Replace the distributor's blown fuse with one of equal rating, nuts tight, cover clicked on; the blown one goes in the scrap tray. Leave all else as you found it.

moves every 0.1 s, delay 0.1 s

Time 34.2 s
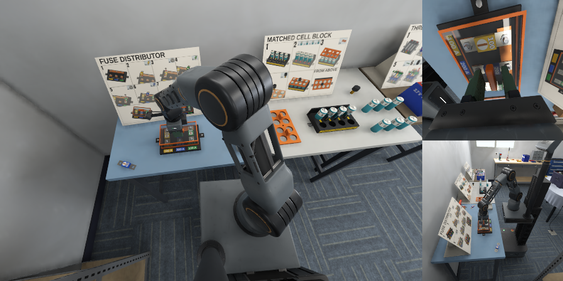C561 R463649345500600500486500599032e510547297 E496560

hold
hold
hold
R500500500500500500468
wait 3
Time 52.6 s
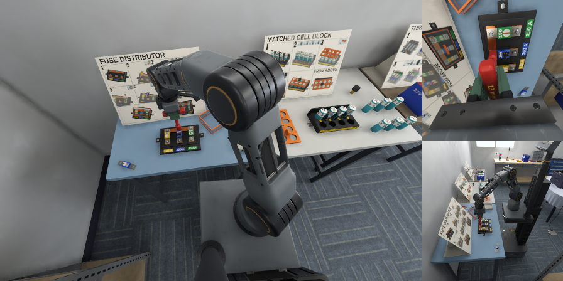C561 R462631353500600500532500405020e513544296 E496560

R500499500500445500500
R500499500500442500500
R500499500500442500500
R500499500500442500500
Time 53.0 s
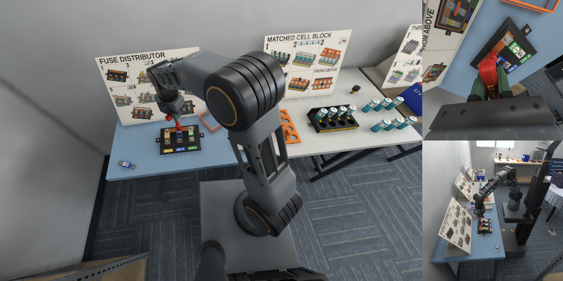C561 R462631353500600500595500470020e513544296 E496560

R500499500500441500500
R500499500500441500500
R501499500500442500500
R501499500500441500500
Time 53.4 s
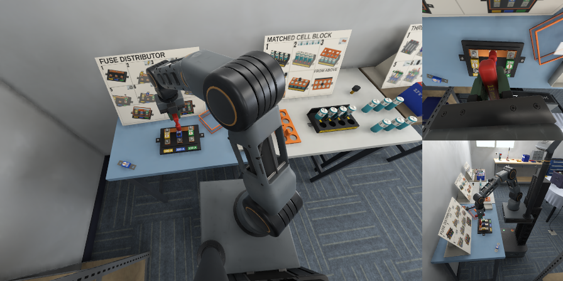C561 R462631353500600500589500546020e513544296 E496560

R501499500500441500500
R501499500500442500500
R501499500500442499500
R501499500500441499500
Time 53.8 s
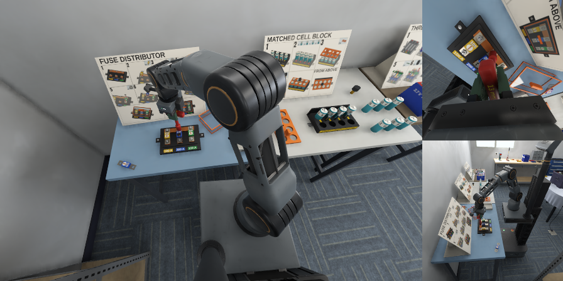C561 R462631352500600500520500598020e514544296 E496560

R501499500500441500500
R501499500500441500500
R501499500500441500500
R501500501500441499500
